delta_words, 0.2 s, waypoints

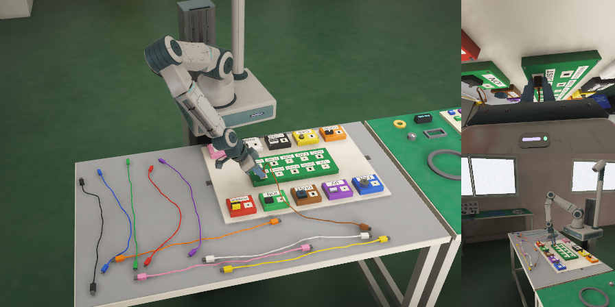R 108 1188 1399, 59 79 15, -23 -1 97, 15. Base. Camera 1241, 0 62 79, 100 0 0

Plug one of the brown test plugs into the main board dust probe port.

R up 2 tipaway 0 close 15 B500500500
